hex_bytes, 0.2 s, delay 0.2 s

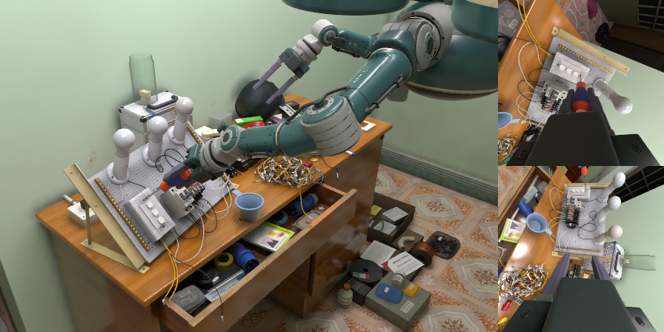R 41 477 1197, -71 69 -15, -69 -63 35, 42. L -171 571 893, -66 64 39, -74 -65 -19, 25. Camera 909, 0 51 86, 100 0 0

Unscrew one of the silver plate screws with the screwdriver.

8008008008008008007848048077FF8207F8DAFFFF
